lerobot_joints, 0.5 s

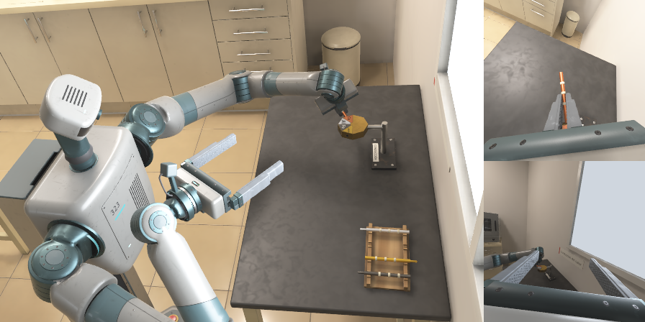R joints 71 18 -20 144 -119 86 41, 474 15 531, 53 85 -7, 85 -53 -1, 128. L joints 47 63 -35 96 37 -112 132, 574 671 125, 5 55 -83, 83 44 34, 9. Torso joints 768. Camera 755 -732 1257, -28 68 -68, 96 25 -15
{"right_j1.pos": 71.2, "right_j2.pos": 18.0, "right_j3.pos": -20.1, "right_j4.pos": 143.5, "right_j5.pos": -119.1, "right_j6.pos": 86.1, "right_j7.pos": 40.6, "right_grip.pos": 100, "left_j1.pos": 46.7, "left_j2.pos": 63.0, "left_j3.pos": -34.6, "left_j4.pos": 95.8, "left_j5.pos": 37.3, "left_j6.pos": -112.2, "left_j7.pos": 132.2, "left_grip.pos": 7, "t1.pos": 768.1}

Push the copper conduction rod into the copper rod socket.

{"right_j1.pos": 71.1, "right_j2.pos": 18.1, "right_j3.pos": -19.9, "right_j4.pos": 143.5, "right_j5.pos": -118.9, "right_j6.pos": 86.0, "right_j7.pos": 40.4, "right_grip.pos": 100, "left_j1.pos": 46.4, "left_j2.pos": 63.3, "left_j3.pos": -34.2, "left_j4.pos": 95.9, "left_j5.pos": 37.9, "left_j6.pos": -111.6, "left_j7.pos": 131.8, "left_grip.pos": 0, "t1.pos": 768.1}
